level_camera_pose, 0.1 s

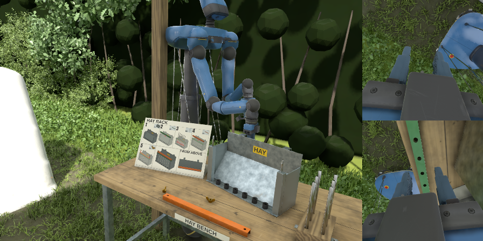R 404 518 1457, 1 100 -1, -61 0 -79, 43. L 489 447 1848, 7 97 -23, -92 15 36, 43. Base. Camera 687, 1 26 97, 100 -3 0
R601630614501600499439500421043 L622612712507597477408515536043 B500500500

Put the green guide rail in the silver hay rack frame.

R604644615500600500438500421043
